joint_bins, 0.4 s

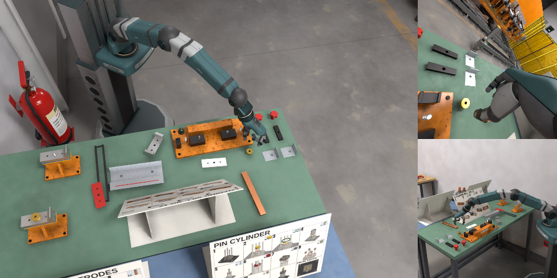R joints 15 59 49 34 -17, 809 -193 107, -1 -18 -98, 100 -3 -1, 31, tips 15 15 125, 15 79 125, 6 44 74. Torso joints 612. Base. Camera 841 -922 1259, -15 49 -86, 91 41 7

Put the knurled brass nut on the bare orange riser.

127 138 129 117 128 83 128 128 128 128 128 128 128 128 128 128 128 128 128
